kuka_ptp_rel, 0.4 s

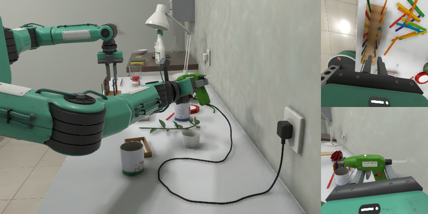R joints 76 4 -92 75 158 25 80, 734 241 182, 68 73 -3, 69 -62 37, 55. L joints 94 103 -91 109 88 -92 -81, 376 630 131, 0 4 -100, 100 4 0, 17. Torso joints 523. Base. Camera 636 -802 438, -3 95 -30, 100 2 -4

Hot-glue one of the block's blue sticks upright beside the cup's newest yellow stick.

R: PTP_REL {A1 -0.13, A2 0.02, A3 0.06, A4 -0.02, A5 -0.18, A6 -0.03, A7 0.04}
L: PTP_REL {A1 1.16, A2 -0.10, A3 -4.47, A4 0.10, A5 -1.66, A6 2.88, A7 0.40}
SET_torso({t1 1.0})
